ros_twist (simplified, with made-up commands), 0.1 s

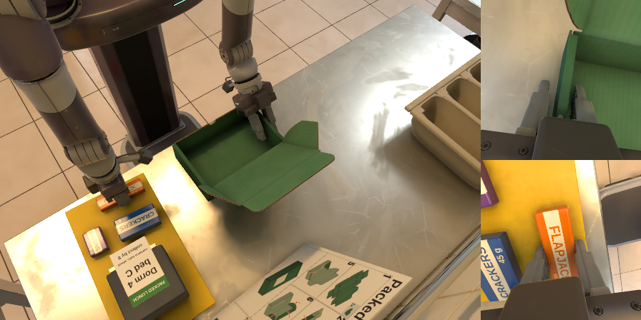R 385 -274 24, 0 0 -100, -99 10 0, 35. L 453 116 33, 63 1 -78, 1 -100 -1, 30. Base. Camera 789 -255 776, -36 31 -88, 60 80 4

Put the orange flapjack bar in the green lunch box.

right_twist: {linear: {x: 0.007, y: 0.001, z: 0.172}, angular: {x: 0.00, y: -0.03, z: 0.04}}
right_gripper: {position: 0.033}
left_twist: {linear: {x: -0.089, y: 0.009, z: 0.193}, angular: {x: -0.05, y: -0.03, z: -0.04}}
left_gripper: {position: 0.030}
cmd_vel: {linear: {x: 0.000, y: 0.000}, angular: {z: 0.00}}
